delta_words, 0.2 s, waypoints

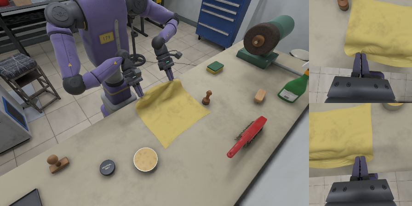R -61 505 496, 41 76 -50, -77 -1 -64, 2. L 89 506 616, 38 80 -46, -77 1 -64, 2. Camera 1414, 1 75 66, 100 -1 0

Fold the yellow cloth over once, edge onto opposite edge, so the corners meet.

R right 25 up 28 near 31 tipaway 0 close 2 L right 24 up 27 near 31 tipaway 2 tipleft 2 open 3
